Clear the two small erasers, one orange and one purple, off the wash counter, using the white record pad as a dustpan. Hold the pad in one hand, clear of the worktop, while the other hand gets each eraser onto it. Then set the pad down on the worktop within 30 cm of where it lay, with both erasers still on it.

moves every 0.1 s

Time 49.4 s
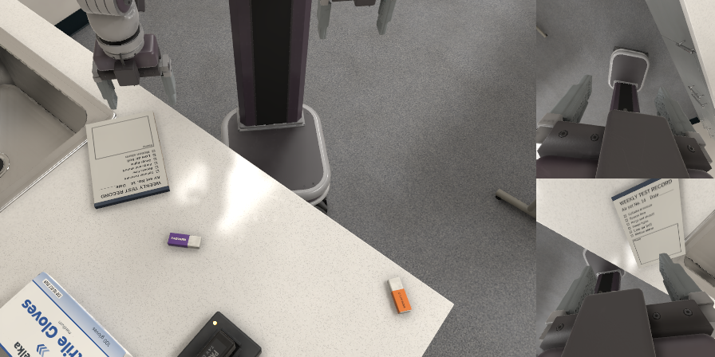C559 R442663387500600499401500490094e449557437 L534644410500600500400500491094e544540461

R500499501 L500499501
R500497500498500500500 L496499497498500500500
R498495499495499501500 L490499490496501500500
R496492498490498502500 L479498480493503501500
R493489497485497503500 L469497469489504501500
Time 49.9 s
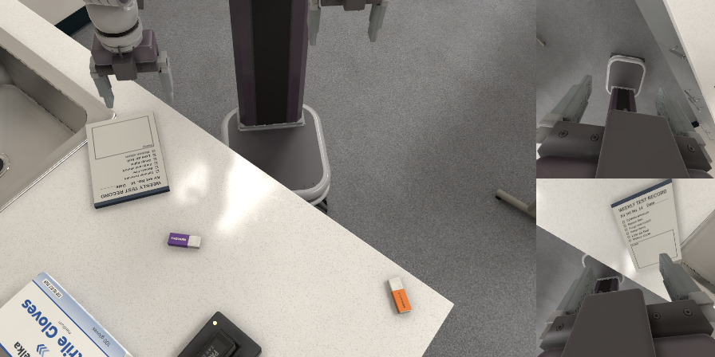C559 R440661385498599490401497488094e449555439 L528644404499600493400499493094e542541460

R492486495482496504500 L462496462487505501500
R492484495481496505500 L459497459486505501500
R492484495481497505500 L459497459485505501500
R491484495482497505500 L460496459485505501500
R492484494482496506500 L459495459485505502500
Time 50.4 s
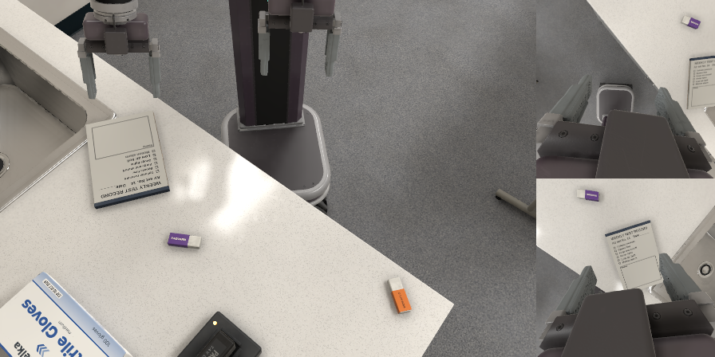C559 R435653382491590457402484485094e450549451 L506642383497595470400497502094e533547454

R492483495482496506500 L459495459485505502500
R491483495482497507500e499495512 L459496459485505502500
R491483496482497508500e499496508 L460495460485505501500
R491483496484496509500e498497506 L459495460485505501500
R493484496486493509500 L459495459485506501500
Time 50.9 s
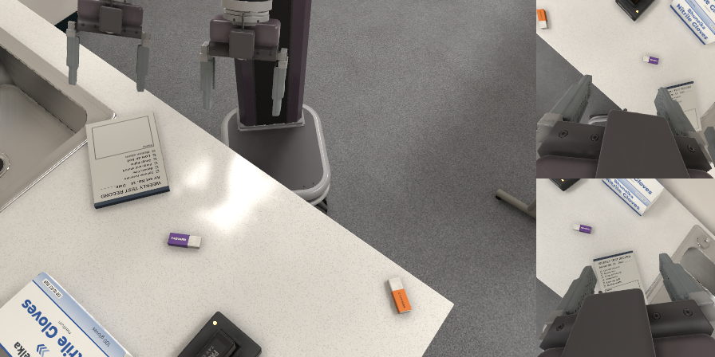C559 R431645380484573434407467486094e450546457 L487641364492586450401497511094e522557446

R495486497489490510500 L460494459485506502500
R497488498491487511500 L459494459485505502500
R498490499494486511500 L460494460485505502500
R497490499496485511500 L460494461485505501500
R497490499497485512500 L467494467487504501500
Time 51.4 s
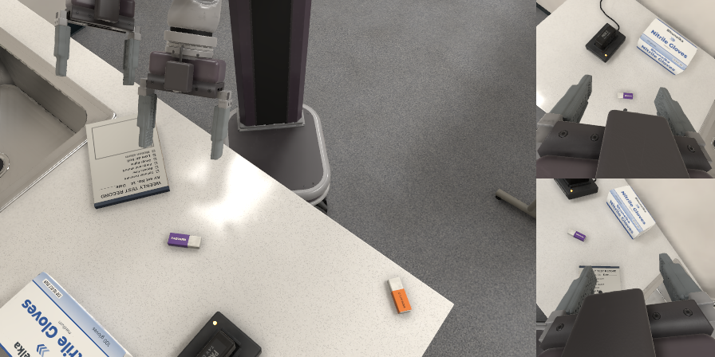C559 R428640378488560421419448472094e447546459 L465639344485572432402499521094e511576438

R497490499498485512500 L475495475489503501500
R498489499498485512500 L486496485493502501500
R498489500497486512500
R498489500497486512500
R497490500497485512500
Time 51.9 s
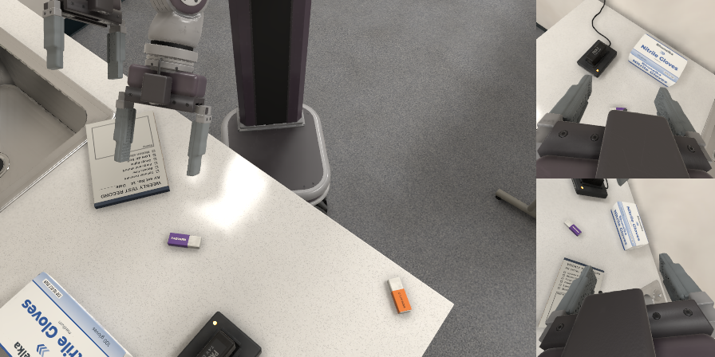C559 R426635377497555417443431456094e444545461 L458638337482565426403500523094e508586435

R497490500497485512500 L501499501
R497491500497485513500
R497491499498486513500
R498491500498486512500
R499490500498486512500
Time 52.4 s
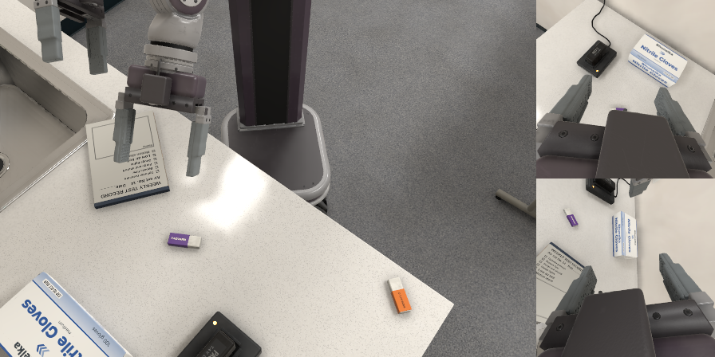C559 R424630377508553415476418447094e441545462 L458638336482565426403500523094e508587435

R498490500498486512500
R498491500498485513500
R497492501498486513500
R498493501498488511500
R499494501499491508500
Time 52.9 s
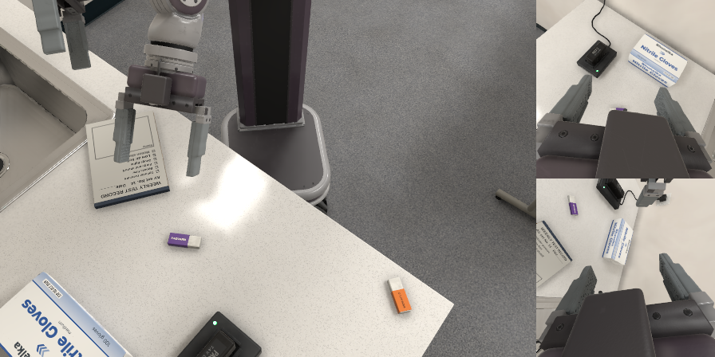C559 R423626376517553417507415448094e439544463 L458638336482565426403500523094e508587435

R500496501499495504500
R501498501499498502500
hold
R501498501500500500500
hold
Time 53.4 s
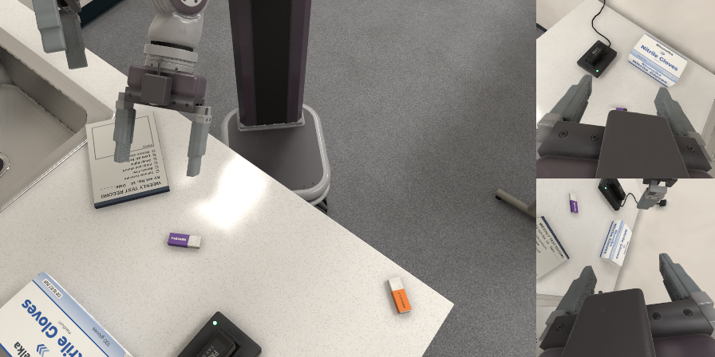C559 R422626376518553417511415448094e439544463 L458638336482565426403500523094e508587435

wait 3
R502499502
R503498503 L502498504
L503497504
hold
hold
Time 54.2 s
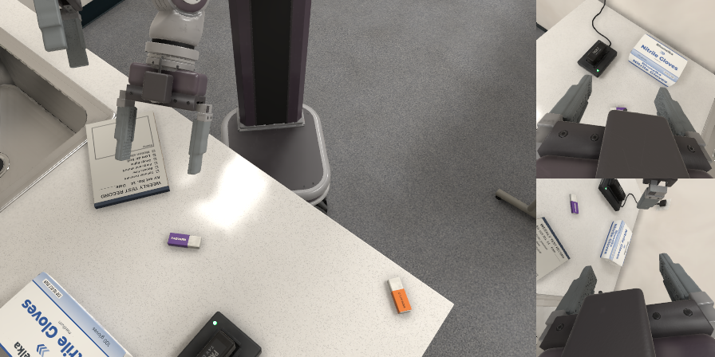C559 R423626377518553417511415448094e439543463 L458637337482565426403500523094e508585435

hold
hold
R501500501 L501501502
R501505502e499507499 L501505502e500507500
R501511502e500513500 L501511502e500513500
R501516501e499518499 L501516501e501519500
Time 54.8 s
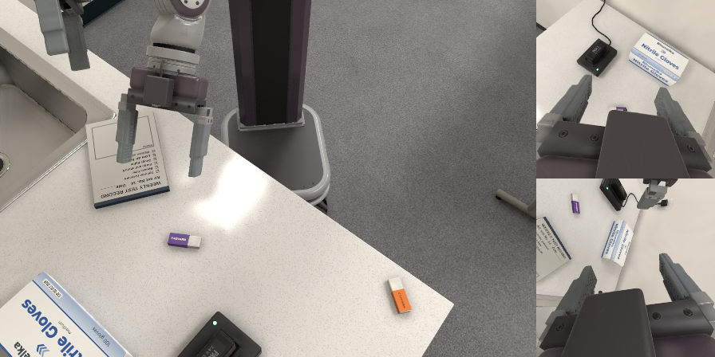C559 R423628377518553417511415448094e439546463 L458640337482565426403500523094e508588435

R501520501e498520497 L501520501e500521499
R501522501e498521496 L501522501e500521499
R501518501e499518498 L501518502e500518500
R502515502e499517499 L501516502e501518501
R502515502e500517500 L502516502e500518500
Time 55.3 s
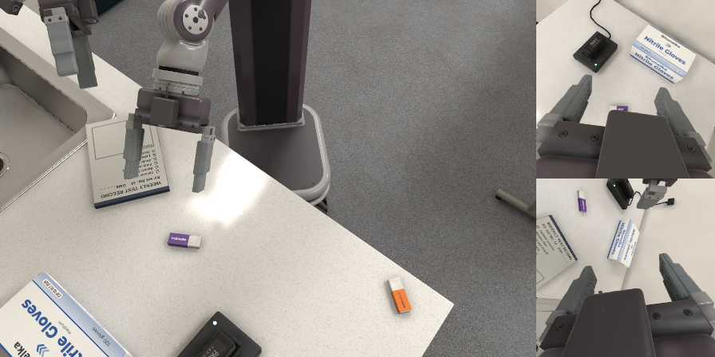C559 R423639376518553417511415448094e438555462 L458650337482565426403500524094e508597435

R501515502e499517499 L502515502e500518500
R501515501e499517499 L501514502e500518500
R501517501e499519499 L501516502e500519500
R501517501e500519499 L501517501e500519500
R501516502e499518499 L501516501e501519500
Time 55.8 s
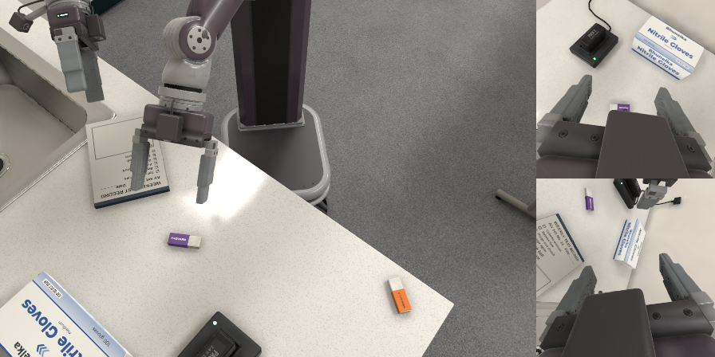C559 R423648376518553417511415448094e438565462 L458659337482565426403500523094e508606435

R501514502e500517500 L501515502e500518500
R501516501e500518499 L501516502e500518500
R501516501e499518499 L501516502e500518500
R501515501e499517499 L502515501e500518500
R501515501e499517499 L502516501e500518500
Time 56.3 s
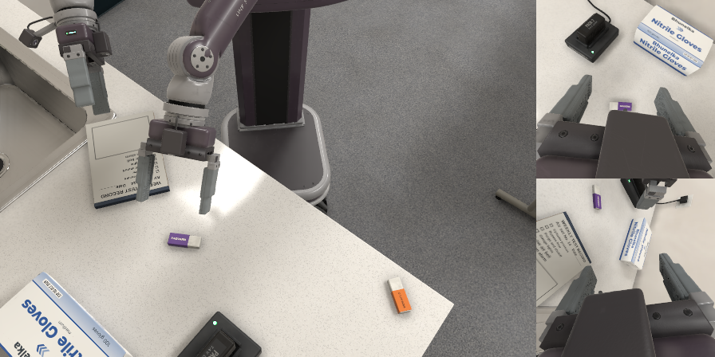C559 R423656376518553417511415448094e438573462 L458668337482565426403500523094e508615435

R501515501e499517499 L501515502e500518500
R501516501e499518499 L501516502e500519500
R501517502e500519500 L501516502e500519500
R501517502e500519500 L501516501e500519500
R501516501e499518499 L501516501e500519500
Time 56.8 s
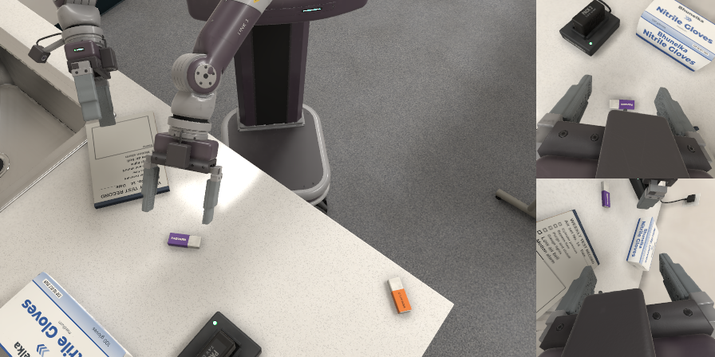C559 R423666377518553417511415448094e438583462 L458677337482565426403500523094e508624435

R501515501e499517499 L501515501e500518500
R501515501e500516499 L501515502e500517500
R501514501e500516499 L501514502e500517500
R501516501e500518499 L501517502e500519500
R501516501e500518499 L501516501e500519500
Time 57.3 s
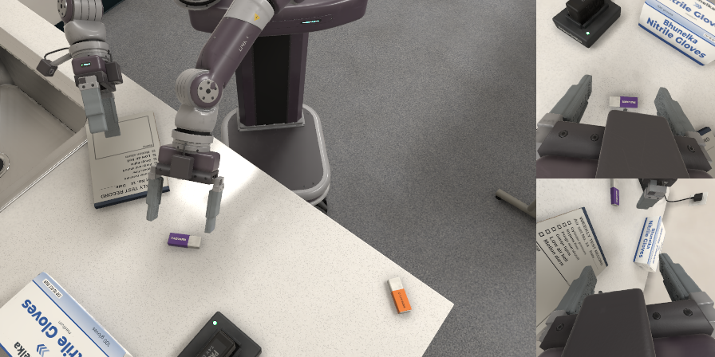C559 R423674376518553417511415448094e438591462 L458686337482565426403500523094e508633435

R501515501e499517499 L501516501e500518500
R501513502e500516500 L501514501e500517500
R501510502e501514502 L501510501e501515500
R501505501e501510502 L502504502e501510501
hold
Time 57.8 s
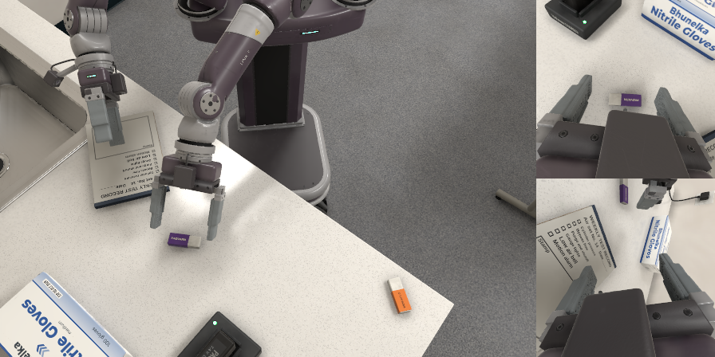C559 R423680376518553417511415448094e439598463 L458692337482565426403500523094e508640435

hold
hold
hold
L499507500500499500500
L498514500500498500500
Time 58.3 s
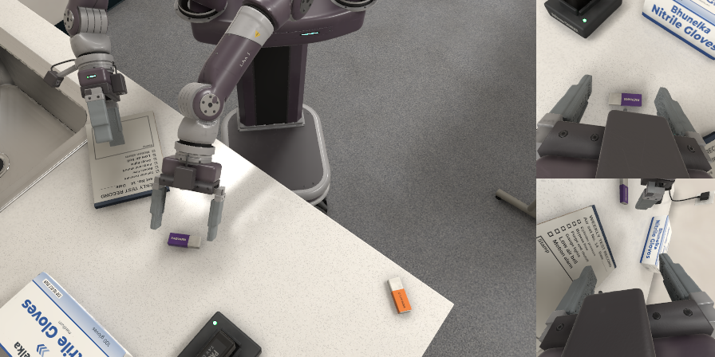C559 R423681376518553417511415448094e439598463 L458694337483565426403500523094e508641435

L498521500499497500500
L498523500499496500500
L498519501
L499510501
L501504501
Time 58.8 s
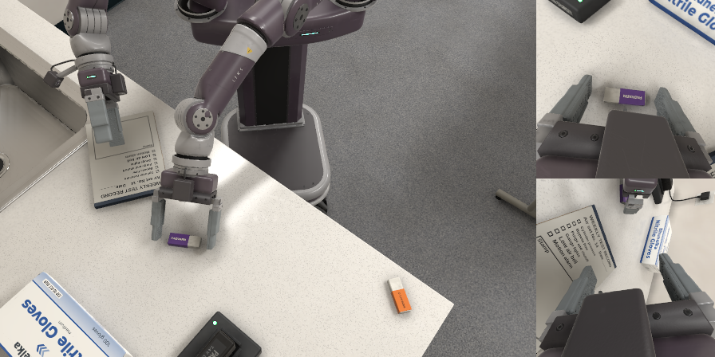C559 R423681376518553417511415448094e439598463 L457703336486565425402500519094e505650434

hold
hold
L501499502500500500460
L501499502500500500460
L501499502500500501460
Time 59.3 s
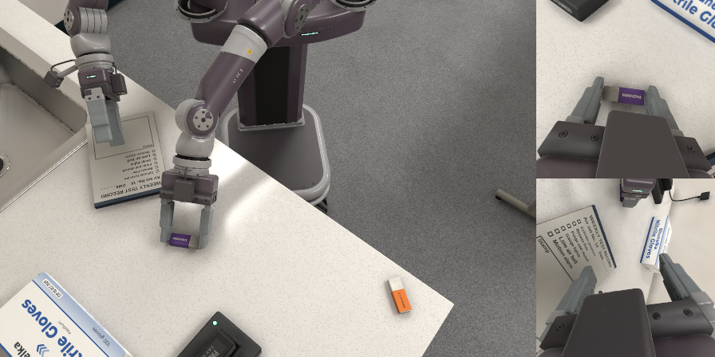C559 R423681376518553417511415448094e439598463 L457703336486565425402500519062e505650434

L501499501500500501460
L501499501500500500490
L501499501500500500490
L501499502500500500490
hold
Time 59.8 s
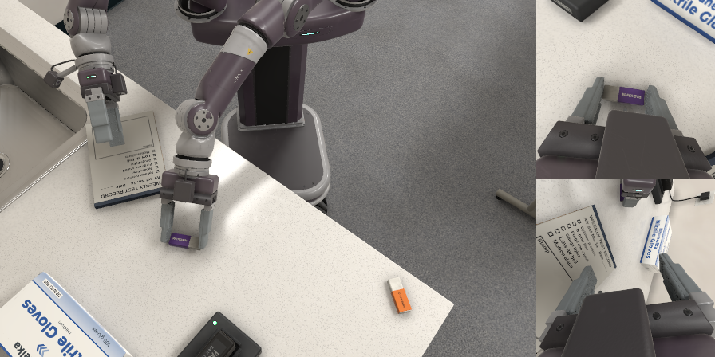C559 R423681376518553417511415448094e439599463 L457703336486565425402500519061e505650434

hold
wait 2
R500507501 L501492503
R499516501 L503484505
R498522501 L512476508502501500500
R498523501 L524473510504503499500
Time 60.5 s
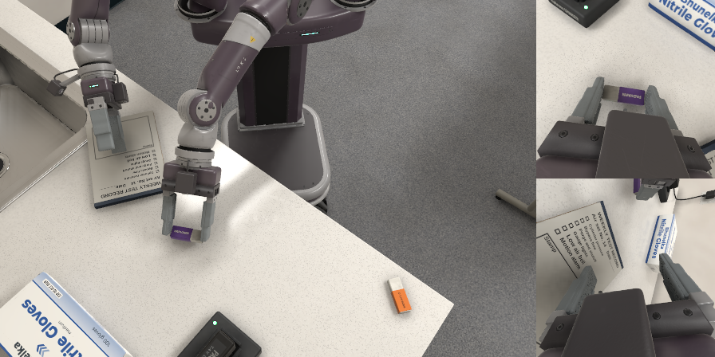C559 R422688376518553417511415448094e437602460 L459697338485566426402500520061e507643435

R500518501 L538473510506506498500
R502512501 L550478509509508498500
R508505500500499500500 L556480508510508498500
R516505499500498500500 L556482507509508498500
R528506496501497499500 L556486506507508498500
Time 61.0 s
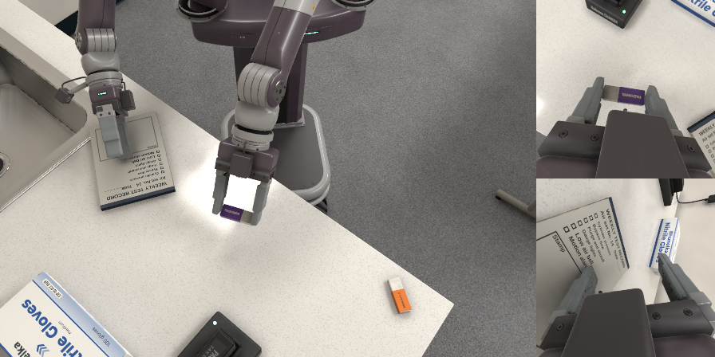C559 R426691375519552417513415449091e435605457 L485686342478575438406500533061e523622437

R538506494501495499500 L556489506504507499500
R546507493501494499500 L557492505501506500500
R549506492501494499500 L558493505499506500500
R550505492501494499500 L558494505498506501500
R549505492501493499500 L555494505498505501500
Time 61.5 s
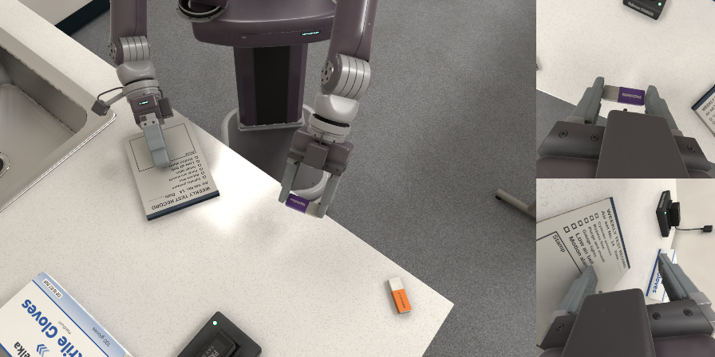C559 R449692370527552419518415451091e444605454 L514683344471575440410499543061e540611440

R549505492501493500500 L544496504498504500500
R549506492501493500500 L530497503499503500500
R550506492501493499500 L516498501
R550506491501493499500
R550506491501493499500
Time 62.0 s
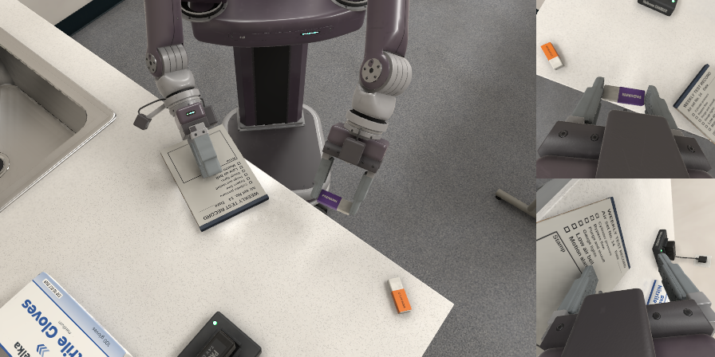C559 R470692365535553423523415452090e454606451 L525682345469574440411500546061e548610441

R549506490500493499500
R548506491500493499500
R545506491501493499500
R535506494501495499500
R524505496500497499500
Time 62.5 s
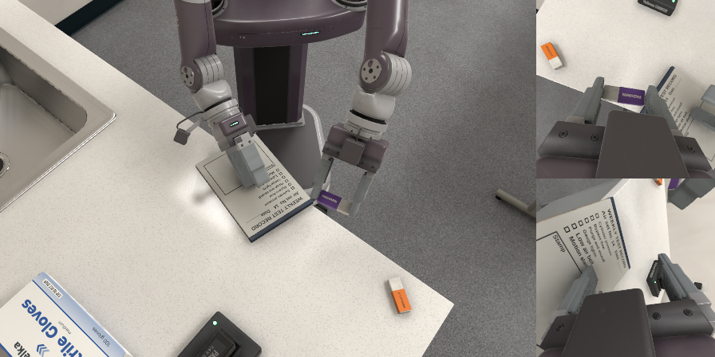C559 R493692360543553427528415455091e462608447 L525682345469574440411500546061e548610441

R512500500499499499500
R506495503498502498460
R506491511494505497460
R508489520490508496460
R510493530488510496487 L500498503
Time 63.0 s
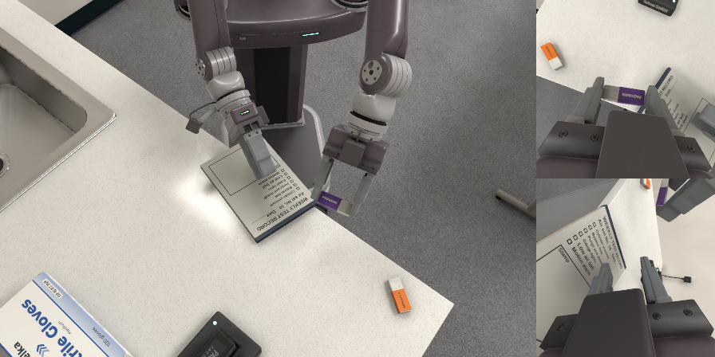C559 R497689363540546421523411460043e465608452 L525682344469574441411500546061e548610442

R512500535488512496500
R513504536488513496500
R512505537487513496500
R512504537487512496500
R511505536487512497500
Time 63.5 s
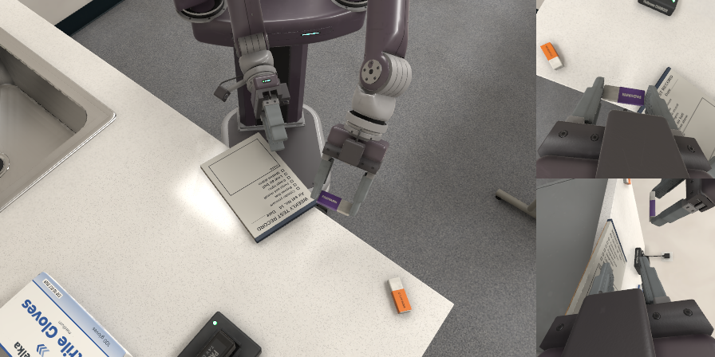C559 R503691382523524406509403477040e475613460 L525682344469574441411500546061e548610442

R509510530488511497500
R506517522489510496500
R503524513490510496500
R501528507490509497500
R499524504492507498500
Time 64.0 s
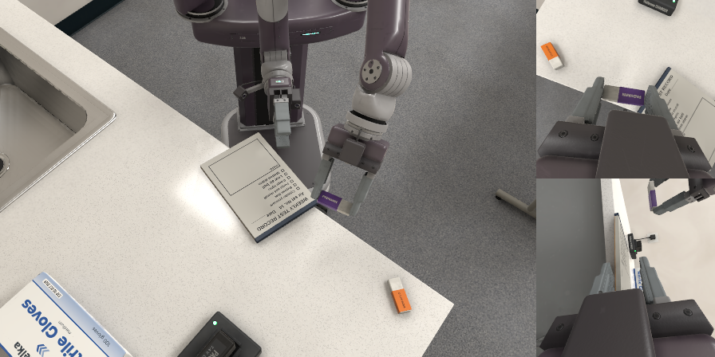C559 R506701392506505400502400495040e492631460 L525682344469574440411500546061e548610442

R499517504495504498500
R499509503497502499500
hold
hold
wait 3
R499499500 L498499501
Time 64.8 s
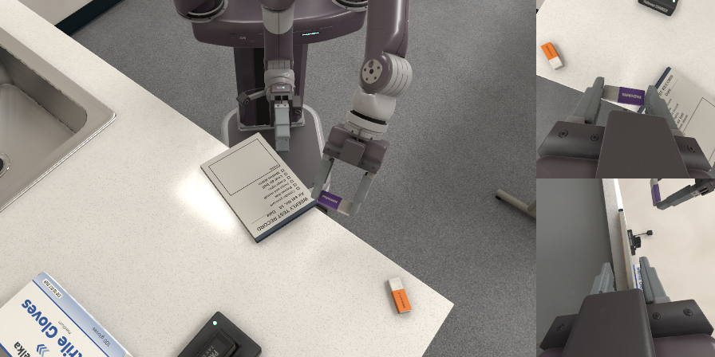C559 R506706392502500400500400500040e496638459 L525682344469574441411500546061e548610442

hold
hold
hold
R495499498
R490500495
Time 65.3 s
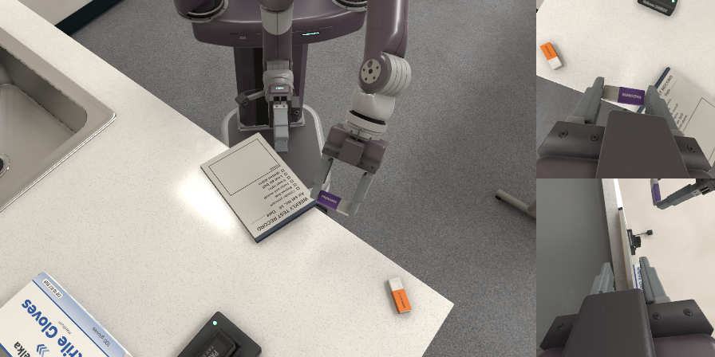C559 R504705391502500400500400500040e495638458 L525682344469574441411500546061e548610442

R483500490
R478499487 L499500500
R478499487
R481499489
R487499493
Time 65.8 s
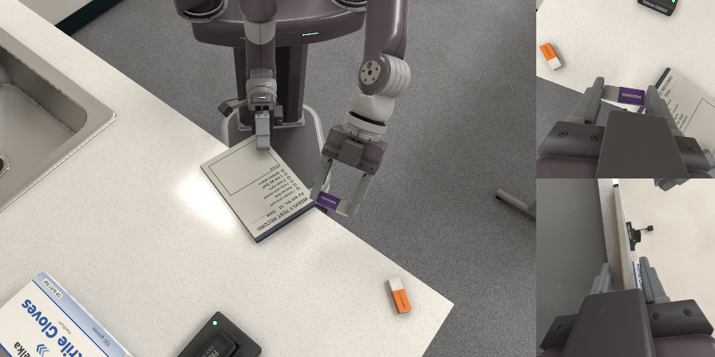C559 R494706385502500400500400500040e488638452 L525682344469574441411500546061e548610441

R492499497
R496499499
hold
hold
R500499501500500499460
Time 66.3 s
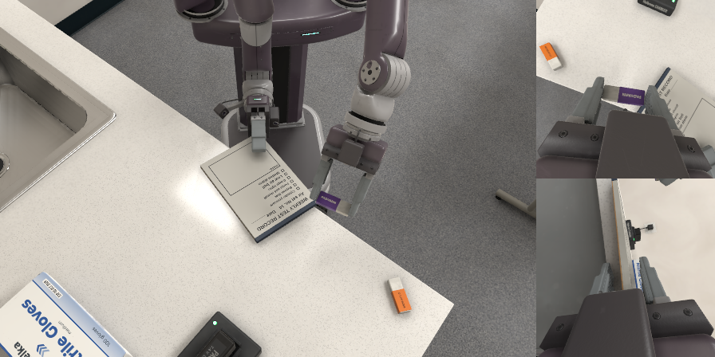C559 R493706384502500400500400500040e487638451 L525682344469574441411500546061e548610441

hold
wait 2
L500499501
hold
hold
R500496502 L494498507499503501500
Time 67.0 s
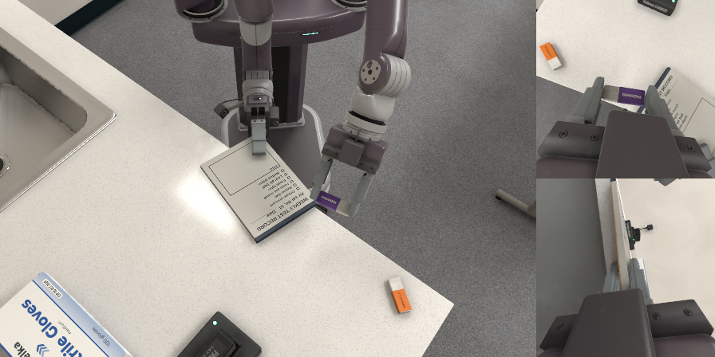C559 R493705384502499400500400501014e486638451 L525682344469574441411500546061e548610441

R501491502 L487497513498506501500
R502481503498500500500 L477496522496511502500
R502474504496500500500 L469495529495515504500
R502475504496500500500 L465495533495517504500
R501481502 L466497533495516504500
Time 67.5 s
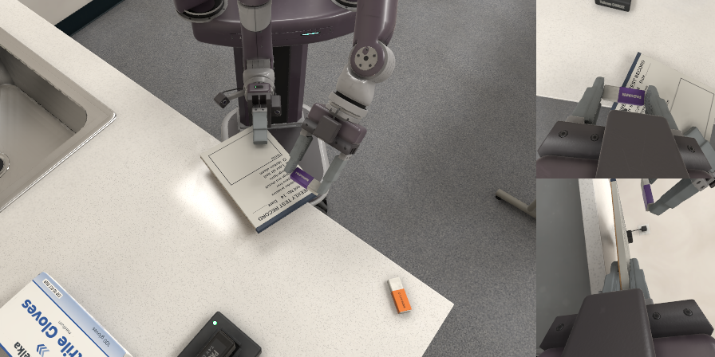C559 R494696386502497400500400503014e485631454 L511680357452568444424500565061e546606448

R500489501 L473505527496513503500
R500495501 L481513518498510503500
L490519510499506502500
R500499500498500500500 L496519504
L500514502
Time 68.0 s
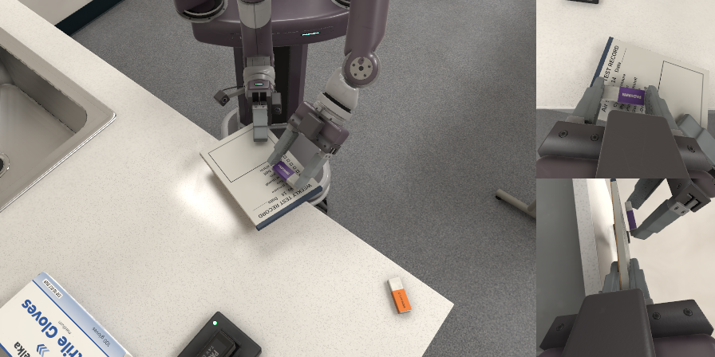C559 R494694385502496400500400504014e485629455 L504688364444564448432500573061e545609449

L500507501
L500502502
hold
hold
hold
L500501500
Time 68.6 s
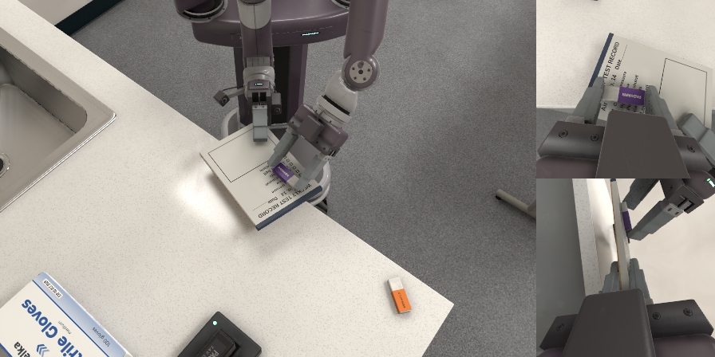C559 R494694385502496400500400504014e485630455 L504690364444564448432500573061e545610448

R500498501 L500501501500500500523
L500501501
hold
hold
L500498501
L500492501
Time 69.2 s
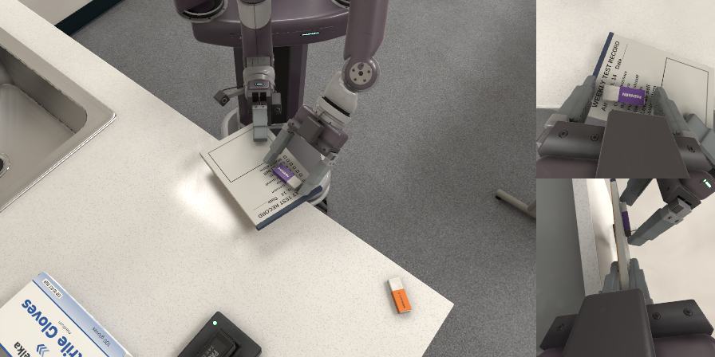C559 R494694385502496400500400504014e485630455 L504690364444564448432500573084e545610448

L501486500500499500500
L507482493500496500500
L515482485500492500500
L526487474500488500500
L534494465500484500500
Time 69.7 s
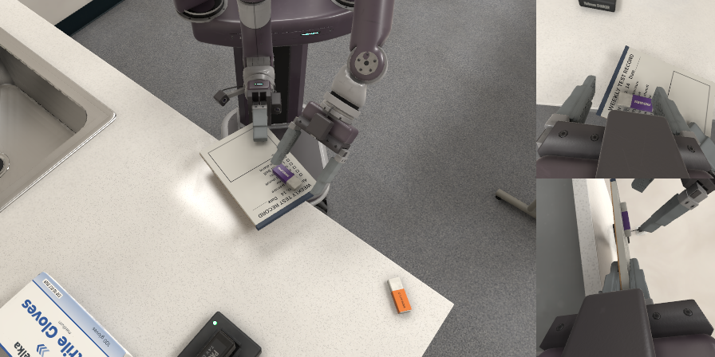C559 R494694386502496400500400504014e485630455 L510683357449564443425499566084e546608448

L538499461500481500500
L538499460499480499476
L538498461499480499500
L538498462499481500500
L539499462499480500500
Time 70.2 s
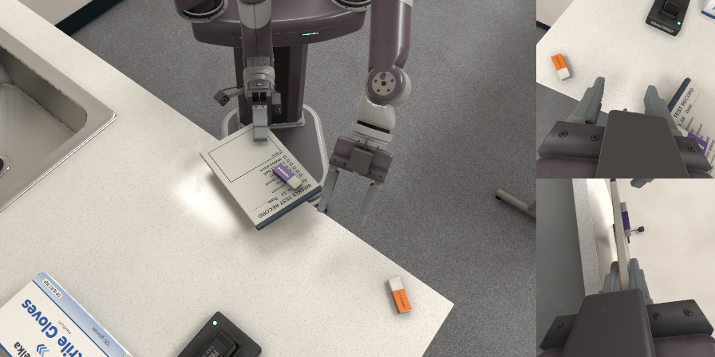C559 R494694386502496400500400504014e485630455 L529683336471565430408499538060e549613439

L540500461499480499500
L538503462500480499500
L537508464500481500500
L535514468499482500500
L530519473499484500500
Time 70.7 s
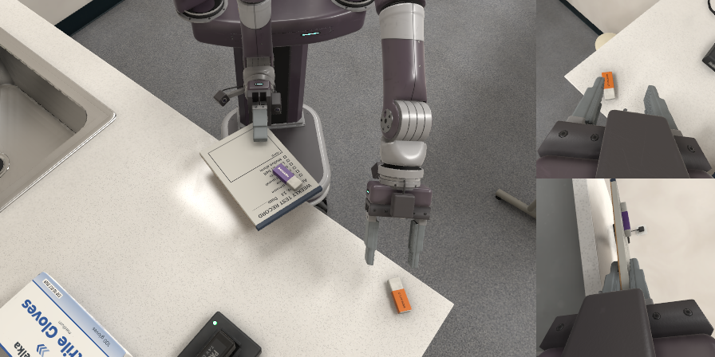C559 R494694385502496400500400504014e485630455 L549686317495565424400499506060e552628427

L520519482499488499500
L511516491499493499500
L504508498
hold
hold
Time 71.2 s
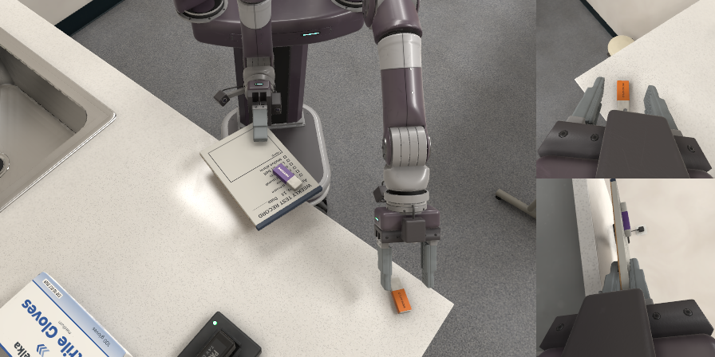C559 R494694386502496400500400504014e485630455 L554693311504565424400500495060e552638423

hold
L499506500500498500500
L498513499500495500500
L498520498500494500500
L498522498499494500500
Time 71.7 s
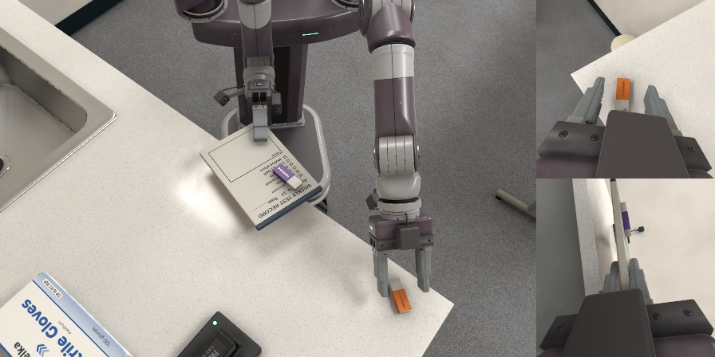C559 R494694385502496400500400504014e485630455 L554698310508565424401500489060e551642421

L499519500499495500500
L500511501
L500503501
hold
hold
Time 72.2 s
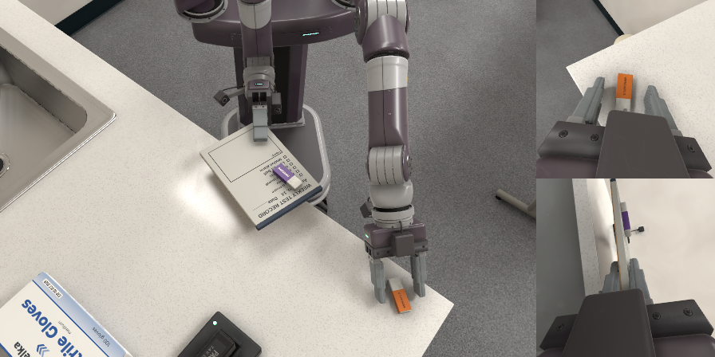C559 R494694385502496400500400504014e485630455 L554704310511564424401500485060e550646420

L499499502500500500460
L500499502500500500460
L500499502500500500460
L500499502500500500475
hold
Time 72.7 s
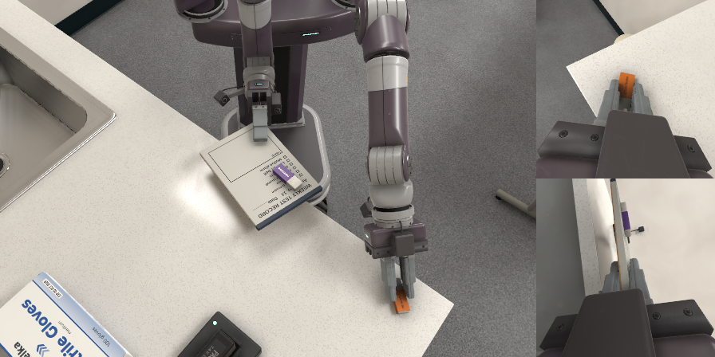C559 R494694385502496400500400504014e485630455 L554704310511564424401499485021e550646420

hold
hold
hold
L499492502
L497484503500502500500
